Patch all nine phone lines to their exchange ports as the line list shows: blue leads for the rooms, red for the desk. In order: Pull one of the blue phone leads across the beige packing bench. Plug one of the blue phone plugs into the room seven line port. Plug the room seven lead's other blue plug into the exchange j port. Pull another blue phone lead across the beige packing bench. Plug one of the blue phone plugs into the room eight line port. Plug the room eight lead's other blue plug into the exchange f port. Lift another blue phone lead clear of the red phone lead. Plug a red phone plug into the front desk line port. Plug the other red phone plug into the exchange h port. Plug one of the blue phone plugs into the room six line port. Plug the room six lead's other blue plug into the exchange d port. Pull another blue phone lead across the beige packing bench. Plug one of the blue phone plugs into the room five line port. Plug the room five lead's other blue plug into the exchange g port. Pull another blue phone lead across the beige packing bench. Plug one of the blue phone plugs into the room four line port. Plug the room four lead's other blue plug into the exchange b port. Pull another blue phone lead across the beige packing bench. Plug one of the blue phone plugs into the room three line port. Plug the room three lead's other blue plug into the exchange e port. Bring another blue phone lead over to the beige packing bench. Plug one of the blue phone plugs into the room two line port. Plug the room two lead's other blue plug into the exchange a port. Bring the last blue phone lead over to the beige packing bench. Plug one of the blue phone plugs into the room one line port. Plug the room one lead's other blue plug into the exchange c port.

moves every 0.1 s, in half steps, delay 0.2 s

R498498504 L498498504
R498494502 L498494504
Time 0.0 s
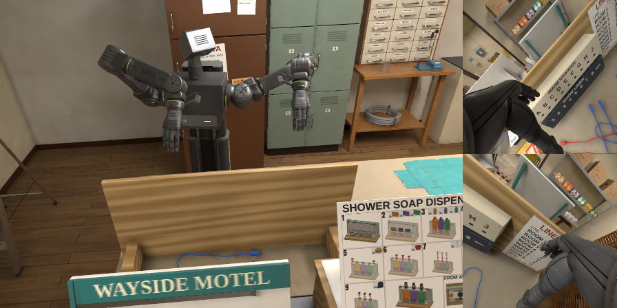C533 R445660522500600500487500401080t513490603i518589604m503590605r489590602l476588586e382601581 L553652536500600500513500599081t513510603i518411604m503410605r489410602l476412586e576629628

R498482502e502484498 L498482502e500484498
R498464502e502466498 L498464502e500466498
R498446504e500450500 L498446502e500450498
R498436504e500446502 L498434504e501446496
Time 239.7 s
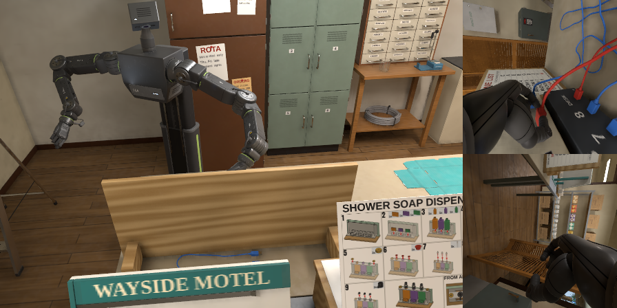C533 R283707601433568471541500409015t514520591i514559592m505537563r492533555l482533550e274642696 L493705500501574433600500501005t516474590i516451592m506462552r492464546l482465542e508659600

L501500490t500485493i503514491
Lt501483491i503516489
Lt501481489i503518487
L500498502t502478487i505519486
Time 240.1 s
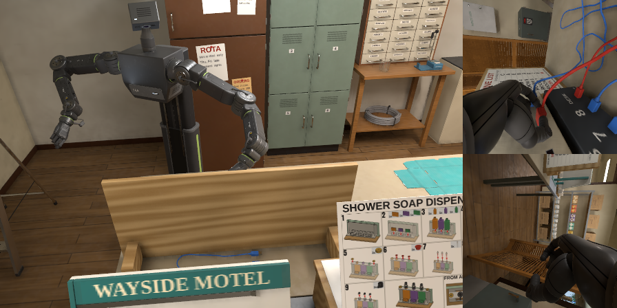C533 R283707601433568471541500409015t514520591i514559592m505537563r492533555l482533550e274642696 L493705499501574433600500501005t516474590i515451591m505462553r492464547l482465542e507660598

hold
hold
hold
hold
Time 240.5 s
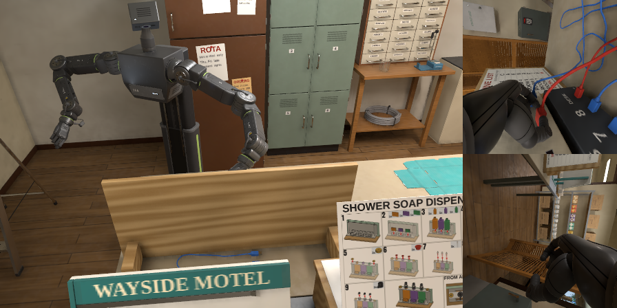C533 R283707601433568471541500409015t514520591i514559592m505537563r492533555l482533550e274642696 L493705499501574432600500501005t516474590i515451592m505462553r492464547l482465542e507660599

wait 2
Lt501480489i504518487
Lt500490496i502509495
Lt500501500i500501500
Li500499500
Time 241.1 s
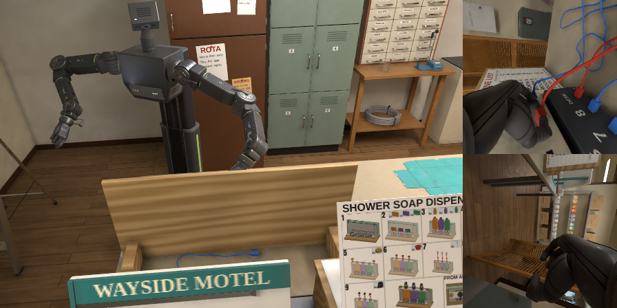C533 R283707601433568471541500409015t514520591i514559592m505537563r492533555l482533550e274642696 L493705499501574432600500501005t516474591i515451592m505462553r492464547l482465542e507660599

Lt500502500i499498500
Lt500502500i500497500
Lt499503500i499497500
L499498504
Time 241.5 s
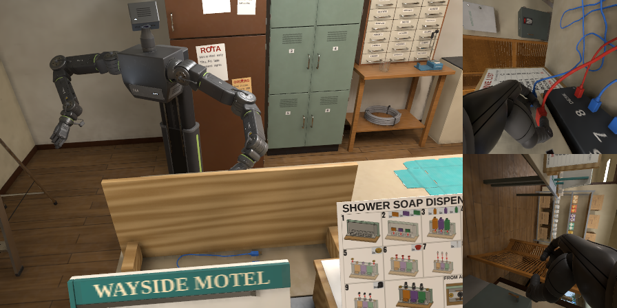C533 R283707601433568471541500409015t514520591i514559592m505537563r492533555l482533550e274642696 L493705499501574432600500501008t516476591i515449592m505462553r492464547l482465542e507660599

Lt499500500i499498500m500501503r500502502l500501503
L501498510t500498500m500500505r500502503
L500500516t500498500m500500505r500502506l500502505
L501502526m500500505l500501502
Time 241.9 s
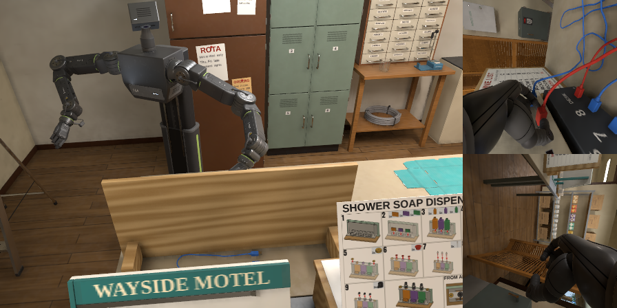C533 R283707601433568471541500409015t514520591i514559592m505537563r492533555l482533550e274642696 L493705499501574432600500501011t515478591i515446592m505463554r492465548l482466544e507660599

L500502532t499499500m500501504
L498500528m500501504r500500502l501500501
L500500518500502502500r500500502
hold
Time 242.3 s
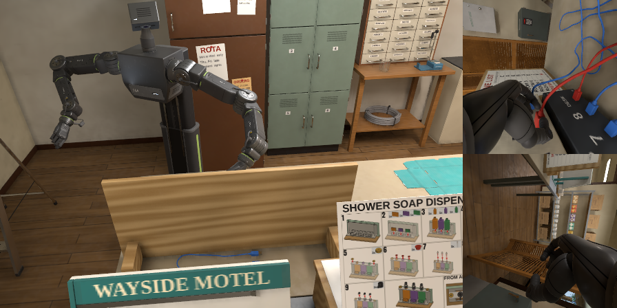C533 R283707601433568471541500409015t514520591i514559592m505537563r492533555l482533550e274642696 L493706503501574432600500501009t515476591i514446592m506463560r492466553l481467547e510659603

Lt500499500i500502500l500500503
L498498502500500500500t500495500i501506500l500500502
hold
L499498504i501505500
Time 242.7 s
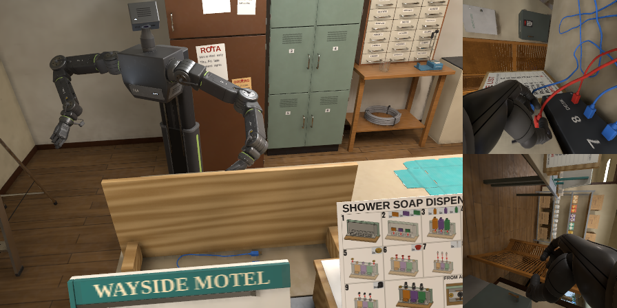C533 R283707601433568471541501409015t514520591i514559592m505537563r492533555l482533550e274642696 L493706504500574432600500500008t514475591i515447592m506464562r492466555l482467549e510659604

hold
hold
L500498502t500498500
Lt500499499i500503499
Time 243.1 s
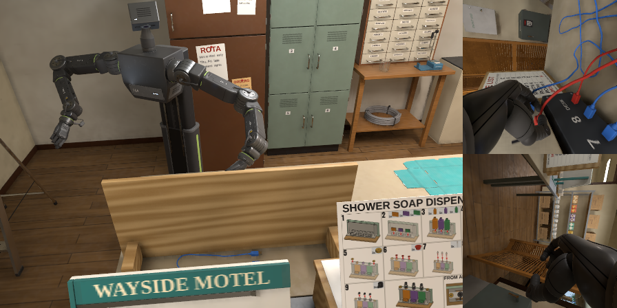C533 R283707601433568471541500409015t514520591i514559592m505537563r492533555l482533550e274642696 L493706504500574432600500500000t514470591i516453592m506464562r492466555l482467550e510659604

Lt500501500i500500499
L500498498t500499500
L501498492i500499500
L500498486t500498500
L500496482
L500496482
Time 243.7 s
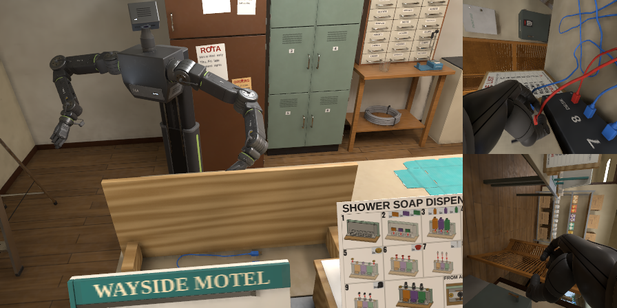C533 R283707601433568471541500409015t514520591i514559592m505537563r492533555l482533550e274642696 L493706503500574432600500500000t515470591i516453591m506463562r492466555l482467550e509659602

L501496480t498501500
L501498480t498499499i500502499
Lt498496498i500505498m500500498r500500498l500500498
Lt499492496i501508496m500500497
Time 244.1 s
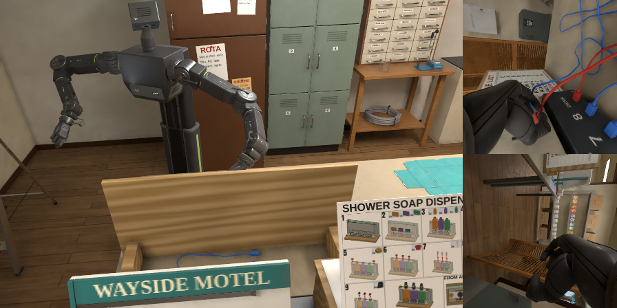C533 R283707602433568470541500409015t514520591i514559592m505537563r492533555l482533550e274642696 L493705501500574432600500500000t517469590i516452591m506463562r492466555l482467550e508660599

Lt500488495i502511495r500500497l501500498
Li502512494m500500497l501499498
Lm500500497r500500498
Li502511495r500500498l500500498
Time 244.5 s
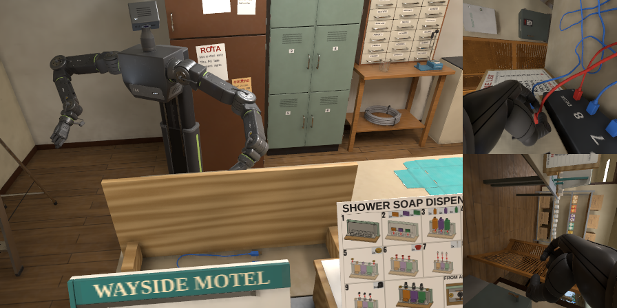C533 R283707602433568470541500409015t514520591i514559592m505537563r492533555l482533550e274642696 L493705501500574432600500500000t517469589i516453590m506463560r492466553l482467548e507660599

Li501510495m500500498l500500499
L501500496t498492496i500508496m500500499
L502500500t498499499i500500499m500500502r500500502l500500501
L501494506t498506501i499494501m500500505r500501502l500501503
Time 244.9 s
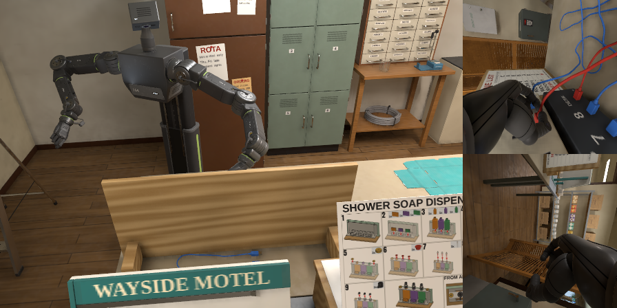C533 R283707602433568470541500409015t514520591i514559592m505537563r492533555l482533550e274642696 L493706501500574432600500500000t517468589i516453590m506463557r492467551l482466546e508660599

L500486514t498508501i499492501m500500504r500499504l500501503
L490470531t498509502i499491502m500499503r500499503l500501503
L473456551500498500500t498506501i499496501m500500502
L437454565498494500500t499501500l500500501
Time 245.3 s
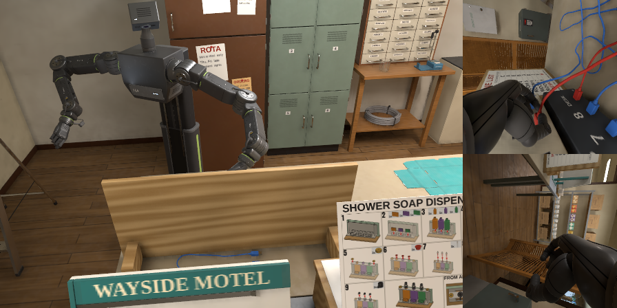C533 R283707601433568471541501409015t514520591i514559592m505537563r492533555l482533550e274642696 L493705501500574432600500500006t515474590i515447591m506463561r492467554l482467548e510658602

L399464568496490499500t500501500i500499500
L369474564496488499500t500503500i500496500
L353482562496486499500e512490530
L347484561494488501500e502508514
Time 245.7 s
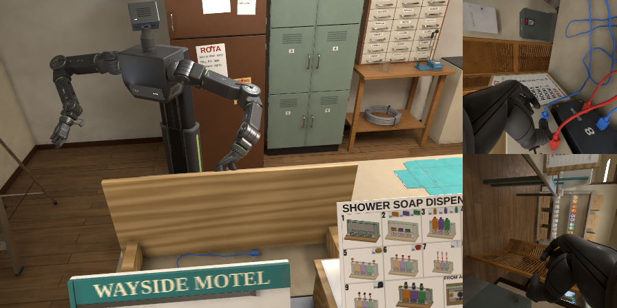C533 R283707602433568471541500409015t514520591i514559592m505537563r492533555l482533550e274642696 L481698511504573432600499505011t514477590i514444592m506464562r492466555l482468550e515655613

L345484563494488501500e494520499
L347484563494488501500
L349484564494486501500e472550468
L353484560494486503500e448598467
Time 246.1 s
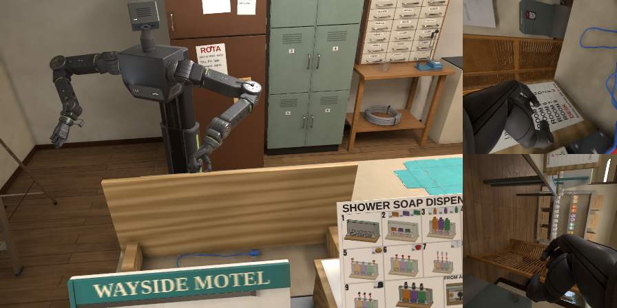C533 R283707601433568471541501409015t514520591i514559592m505537563r492533555l482533550e274642696 L455696521511571431599498513016t514480590i514441592m506464562r492466555l482467550e515657614

L358484557494486503500e411648471
L377484547496490503500e396652477
L405484536496494501500e408612480
L445490523
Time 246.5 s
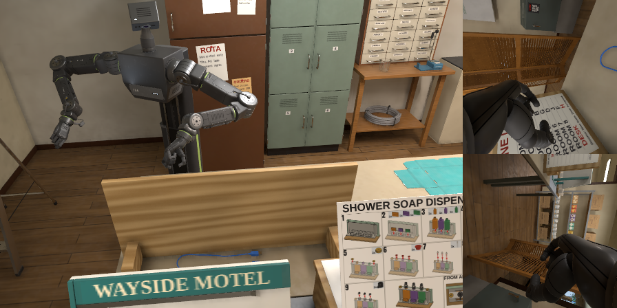C533 R283707601433568471541501409015t514520591i514559592m505537563r492533555l482533550e274642696 L431694531517569430597499522016t514480590i514440592m506464562r492466555l482467550e503678609

L474494513
hold
hold
hold
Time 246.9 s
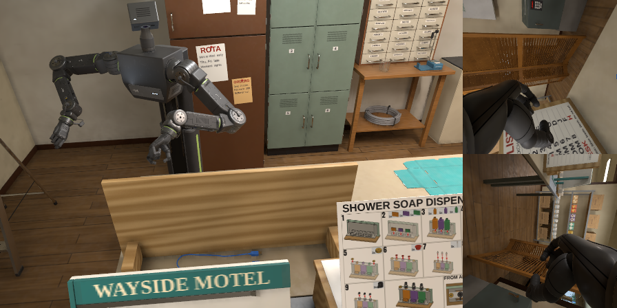C533 R283707601433568471541500409015t514520591i514559592m505537563r492533555l482533550e274642696 L421692535518568429597500524016t514480590i514440592m506464562r492466555l482467550e495685607

hold
L502500502500498500500
hold
L496500503500504502500
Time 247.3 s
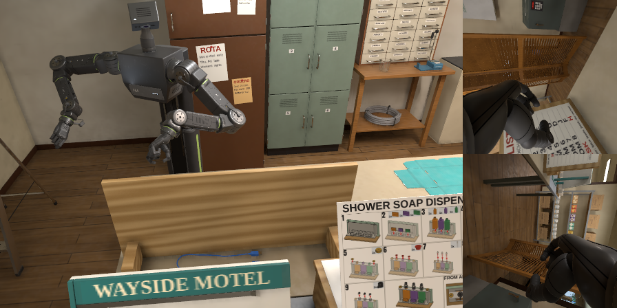C533 R283707601433568471541500409015t514520591i514559592m505537563r492533555l482533550e274642696 L421692535518568429597500524016t514480590i514440592m506463562r492466555l482467550e495685607

L485498508500512502500
L470496516499524504500e500500498
L454492526497536508500e498502500
L439486535494548513500e500502502
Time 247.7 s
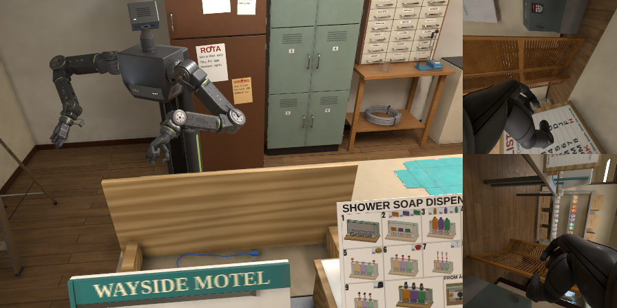C533 R283707601433568471541500409015t514520591i514559592m505537563r492533555l482533550e274642696 L418692536513568428598501519016t514480590i514440592m506463562r492466555l482467550e495685607

L426476543491558521500e500500500
L419460550486562530500e500500500
L416442556481564540500e500500500
L420422556475560551500
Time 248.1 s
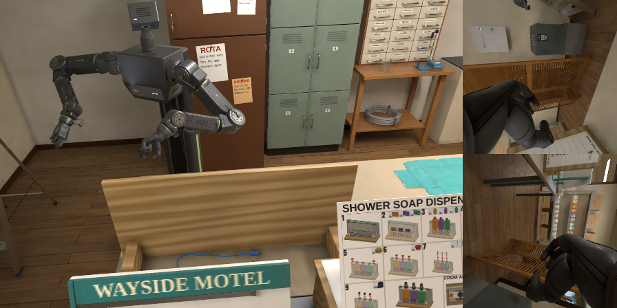C533 R283707601433568471541500409015t514520591i514559592m505537563r492533555l482533550e274642696 L405688542483564425599511487016t514480590i514440592m506463562r492466555l482467550e495686607

L431402550472550561500
L449386534469534571500
L474376513470514577500e498504502
L500378488474494577500e498504502
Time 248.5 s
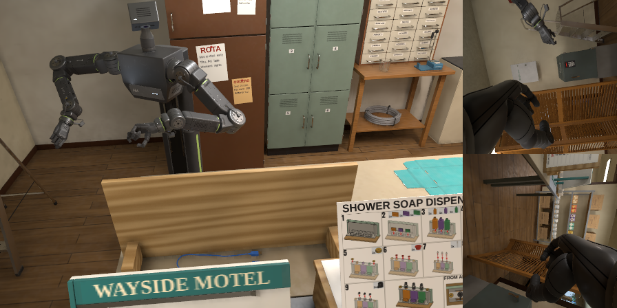C533 R283707601433568471541500409015t514520591i514559592m505537563r492533555l482533550e274642696 L391673551443540429582536455016t514480590i514440592m506463562r492466555l482467550e495685607

L523392459483472570500e498502500
L547416433492452560500e496504501
L565446414504438545500e494508503
L579482405517428524500e494508503
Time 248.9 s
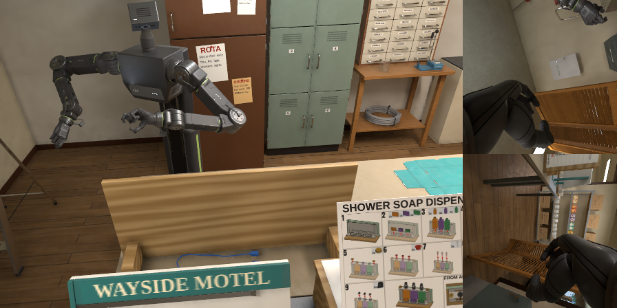C533 R283707601433568471541500409015t514520591i514559592m505537563r492533555l482533550e274642696 L393652546441506419566561456016t514480590i514440592m506463562r492466555l482467550e496684606

L582524406528426504500e496506501
L579562419540430483500e498502500
L570592440549442466500e500500500
L559610467556456453500e500498498
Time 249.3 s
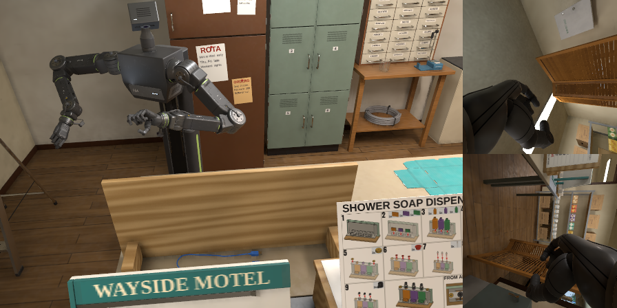C533 R283707601433568471541500409015t514520591i514559592m505537563r492533555l482533550e274642696 L408653529478514404571570494016t514480590i514440592m506463562r492466555l482467550e495685607

L547618492558472443500e500498498
L536616515558488441500e501498496
L526606532554500442500e501496496
L519590541547510447500e501496496
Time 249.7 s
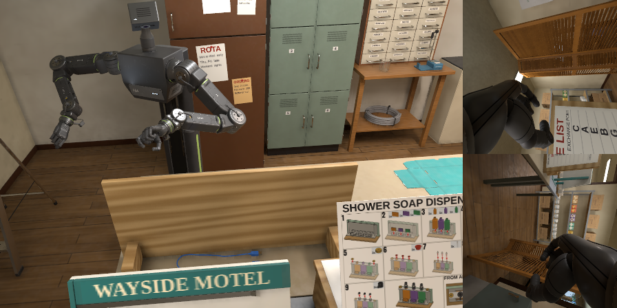C533 R283707601433568471541500409015t514520591i514559592m505537563r492533555l482533550e274642696 L417674525507547412586542529016t514480590i514440592m506463562r492466555l482467550e496685607

L515572544540516457500e501496496
L511556540533516466500e501498496
L508538533525514475500e499498494
L505522521516510484500e499498494
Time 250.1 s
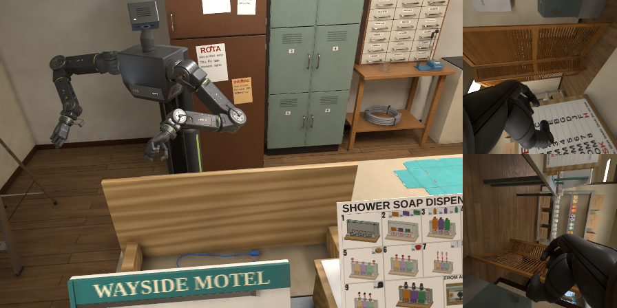C533 R283707601433568471541500409015t514520591i514559592m505537563r492533555l482533550e274642696 L420689533516564425596509528016t514480590i514440592m506463562r492466555l482467550e496684607

L502510512
L501504504
hold
hold
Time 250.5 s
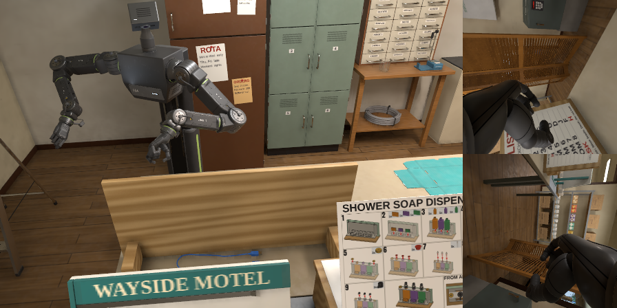C533 R283707601433568471541500409015t514520591i514559592m505537563r492533555l482533550e274642696 L421692535518568429597500524016t514480590i514440592m506463562r492466555l482467550e496684607

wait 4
L504500501
hold
hold
L502498502
hold
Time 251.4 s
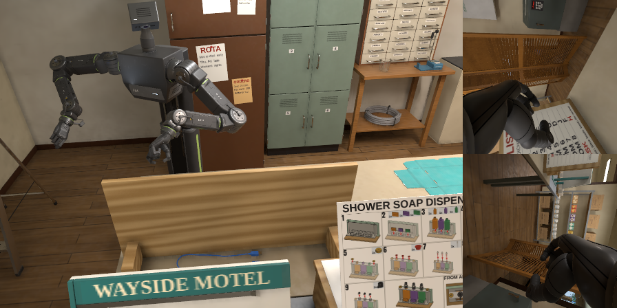C533 R283707601433568471541500409015t514520591i514559592m505537563r492533555l482533550e274642696 L421692535518568429597500524016t514480590i514440592m506463562r492466555l482467550e496684607

R504500501
R515502494500498500500
R534506484500496500500
R567512468500494500500
R597520454500490500500
R618526440500488500500e501540381
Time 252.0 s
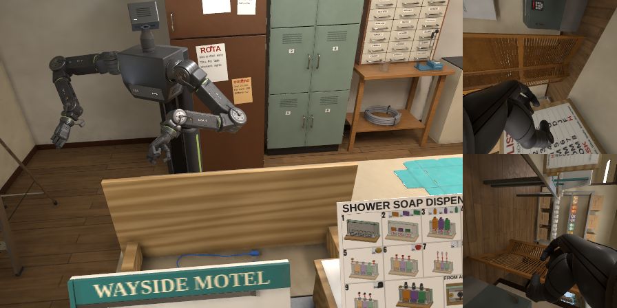C533 R286708600434568470542500409015t514520591i514559592m505537563r492533555l482533550e274644691 L421692535518568429597500524016t514480590i514440592m506463562r492466555l482467550e496684607

R629528436500486500500e513546367
R634528432500486500500e524548362
R637528435500486500500e537554364
R637528435498486500500e551554367
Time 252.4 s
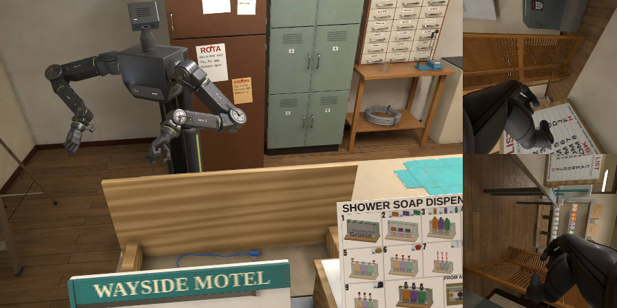C533 R306712589436568465548501412015t514520591i514559592m505537563r492533555l482533550e275652670 L421692535518568429597500524016t514480590i514440592m506463562r492466555l482467550e496684607

R637526435498486500500
R636528432498486500500
R636528432500486498500e581546389
R635528434500484498500e589542398
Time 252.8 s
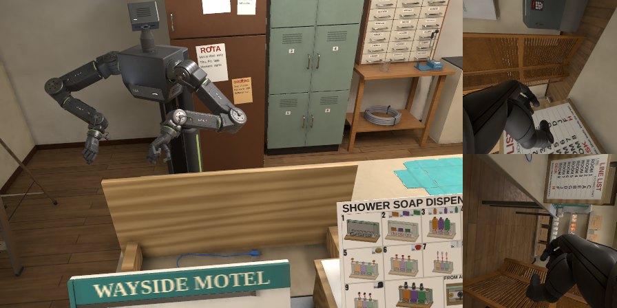C533 R330718577438568460555501416015t514520591i514559592m505537563r492533555l482533550e285661647 L421692535518568429597500524016t514480590i514440592m506463562r492466555l482467550e496684607

R633526434500484498500e594536407
R629526436498486500500e599534418
R620524441498486500500e598528430
R595520453498488500500
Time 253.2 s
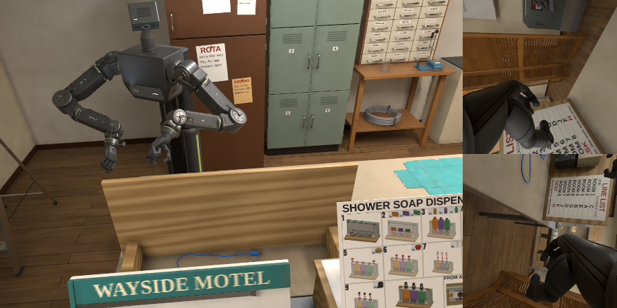C533 R354723565442568455562501421015t514520591i514559592m505537563r492533555l482533550e302668630 L421692535518568429597500524016t514480590i514440592m506463562r492466555l482467550e496684607

R567512468
R532506484
R513502496
L498498504
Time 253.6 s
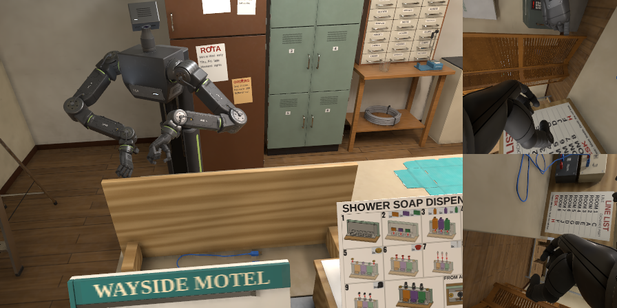C533 R370726557445568452566501425015t514520591i514559592m505537563r492533555l482533550e313671623 L422692535518568429597500524016t514480590i514440592m506463562r492466555l482467550e496684607

hold
hold
hold
hold
R498498504
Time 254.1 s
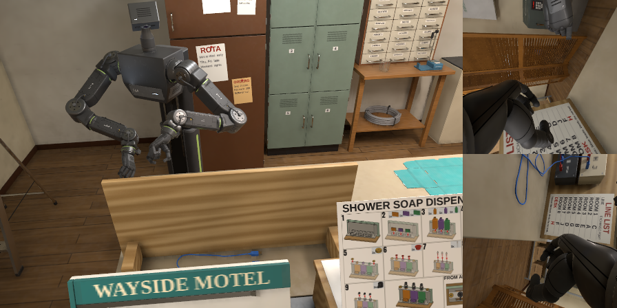C533 R371727556445568452566500425015t514520591i514559592m505537563r492533555l482533550e314672623 L421692535518568429597500524016t514480590i514440592m506463562r492466555l482467550e496684607

R496498503
hold
hold
hold
hold
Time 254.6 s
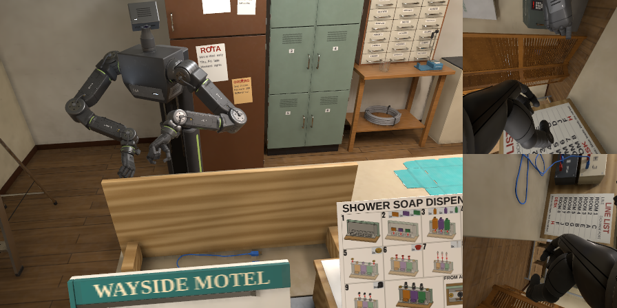C533 R370726556445568451566500425015t514520591i514559592m505537563r492533555l482533550e313672624 L421692535518568429597500524016t514480590i514440592m506463562r492466555l482467550e496684607

B500503503
B500509508
B500517514
B500524520
B500530525
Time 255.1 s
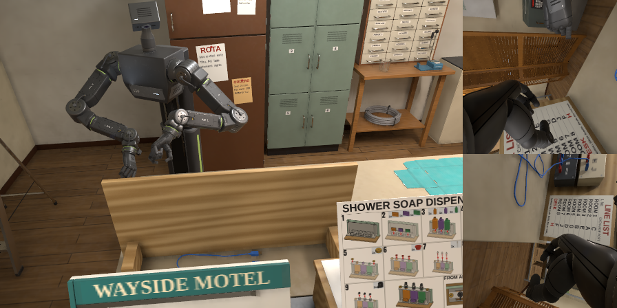C533 R375726554446568450568500427015t514520591i514559592m505537563r492533555l482533550e318672620 L427692534519568429596500526016t514480590i514440592m506463562r492466555l482467550e501684607

B500536530
B500542535
B500547540
B500552544
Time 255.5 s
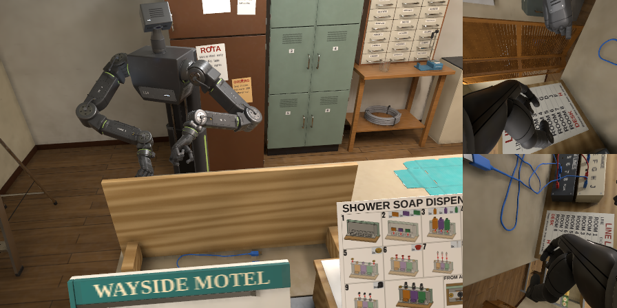C533 R400726546451568446574500433015t514520591i514559592m505537563r492533555l482533550e336672606 L453692530525568431594500535016t514480590i514440592m506463562r492466555l482467550e520684610

B499556547
B499559549
B498562552
B498564554
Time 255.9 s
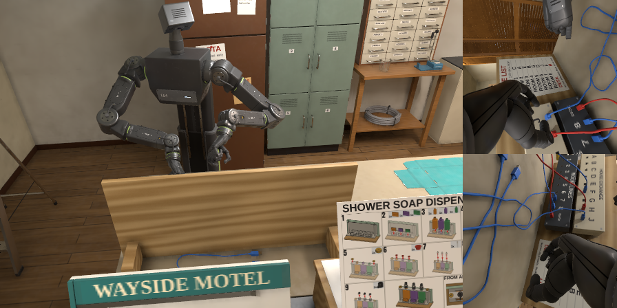C533 R439727537459568440583500444015t514520591i514559592m505537563r492533555l482533550e368672588 L494692529534568436588500547016t514480590i514440592m506463562r492466555l482467550e549684617

B498565555
B499565555
B499565555
B498565555
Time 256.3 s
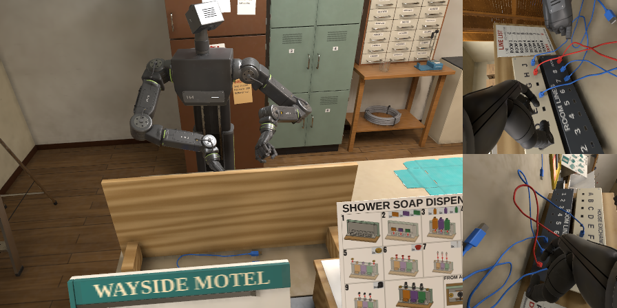C533 R487726534469568434591500458015t514520591i514559592m505537563r492533555l482533550e408672573 L542692535544568442579500561016t514480590i514440592m506463562r492466555l482467550e582684631

B498563553
B499560551
B499557548
B499553545
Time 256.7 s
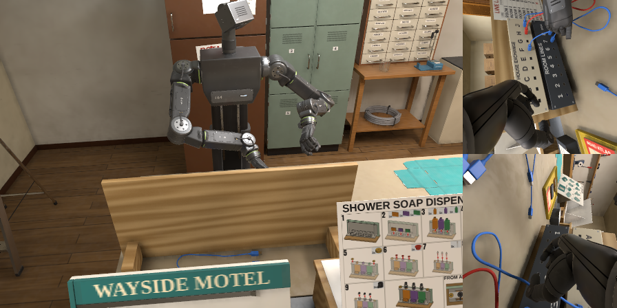C533 R533726538480568429596500473015t514520591i514559592m505537563r492533555l482533550e448672564 L588692548553568450569500573016t514480590i514440592m506463562r492466555l482467550e612684649

B500549541
B500544537
B500538532
B500532527
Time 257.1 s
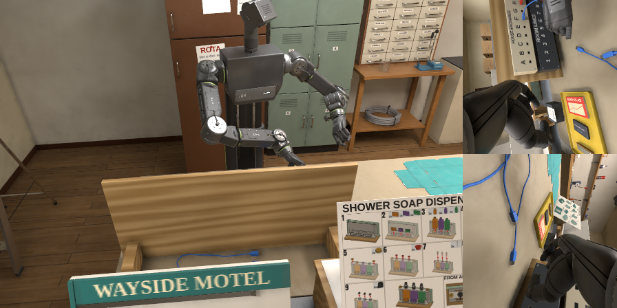C533 R568726547489568428599500485015t514520591i514559592m505537563r492533555l482533550e481672562 L621692563559568457559500581016t514480590i514440592m506463562r492466555l482467550e633684666

B500526521
B500519516
B500512510
B500505505
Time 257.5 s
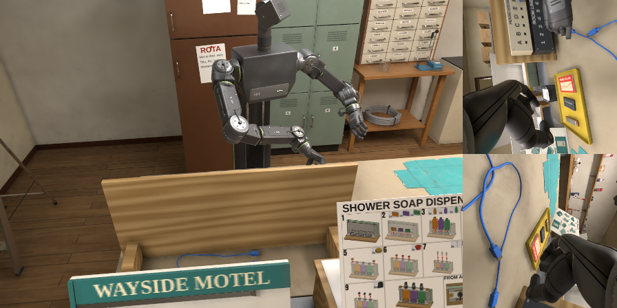C533 R587726553494568427600500492015t514520591i514559592m505537563r492533555l482533550e499672563 L639692573562568461553500585016t514480590i514440592m506463562r492466555l482467550e643684677

hold
hold
hold
hold
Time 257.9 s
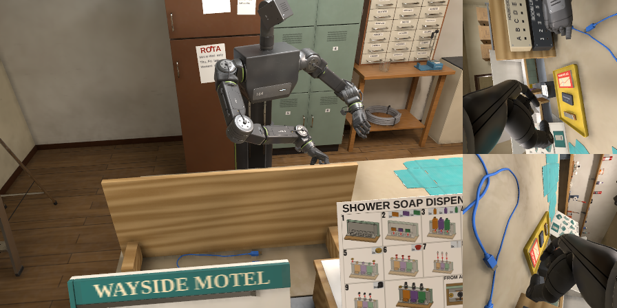C533 R589726554494568427600500492015t514520591i514559592m505537563r492533555l482533550e501672563 L640692574562568461553500585016t514480590i514440592m506463562r492466555l482467550e644684678

hold
hold
hold
hold
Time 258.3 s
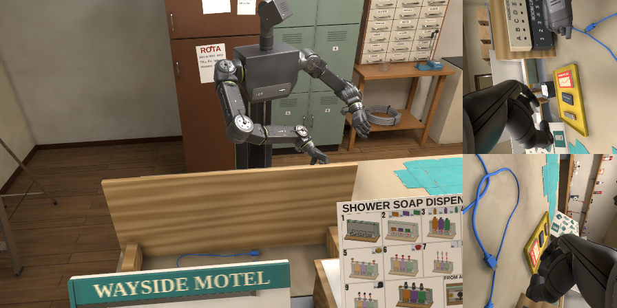C533 R589726554494568427600500492015t514520591i514559592m505537563r492533555l482533550e501672563 L641692575562568461553500585016t514480590i514440592m506463562r492466555l482467550e644684678

R498508502
R498518502
R496538503
R494556501
